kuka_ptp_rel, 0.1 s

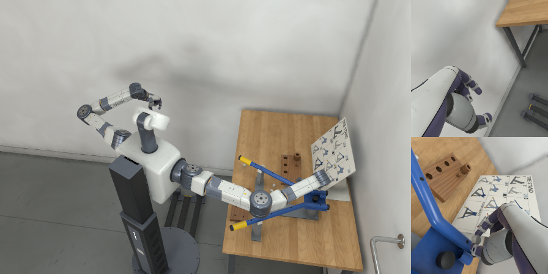R joints 74 86 -72 58 113 -58 -66, 501 -722 984, 13 -24 -96, 91 42 2, 6, tips 15 32 124, 16 60 125, 7 46 62, -10 43 55, -22 42 51. L joints 57 81 -32 130 80 -83 37, 441 320 1083, 0 0 -100, -99 15 0, 24, tips 15 -19 124, 15 -74 125, 6 -43 74, -10 -40 66, -21 -39 60. Torso joints 674. Base. Camera -718 -882 2425, 58 42 -70, 56 -83 -3

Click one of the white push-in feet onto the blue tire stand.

R: PTP_REL {A1 -0.06, A2 -0.12, A3 -0.03, A4 -0.13, A5 0.03, A6 0.06, A7 -0.05}
R: GRIP(0.0)
L: PTP_REL {A1 0.01, A2 -0.09, A3 -0.03, A4 -0.06, A5 -0.05, A6 -0.05, A7 -0.02}
L: GRIP(24.3)
